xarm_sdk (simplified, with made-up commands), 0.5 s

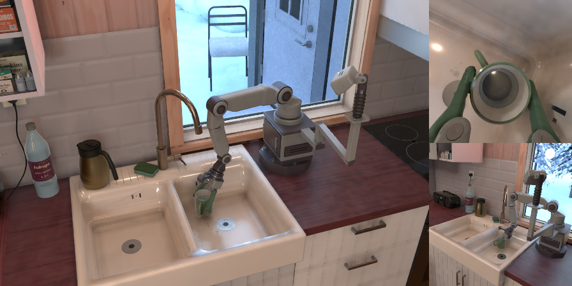R 417 81 87, 49 9 -87, 18 -98 0, 90. Camera 798 1517 1303, -25 -81 -53, -95 30 -2
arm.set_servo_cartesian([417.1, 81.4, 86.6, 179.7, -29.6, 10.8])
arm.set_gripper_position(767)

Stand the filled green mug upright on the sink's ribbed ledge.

arm.set_servo_cartesian([394.8, 81.3, 196.8, 180.1, -29.9, 11.6])
arm.set_gripper_position(575)
